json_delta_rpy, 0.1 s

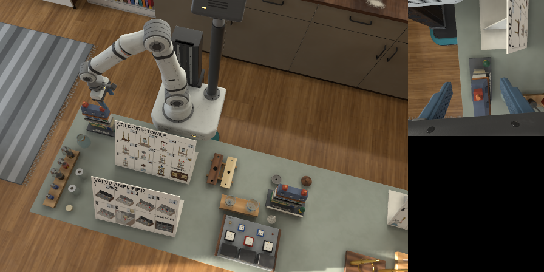R 163 -314 1100, 0 13 -99, 100 1 0, 70. Base. Camera 824 285 2474, -39 -7 -92, -24 97 3

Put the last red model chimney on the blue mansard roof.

{"arm": {"position": {"x": 0.0, "y": 1.0, "z": 0.7}}}
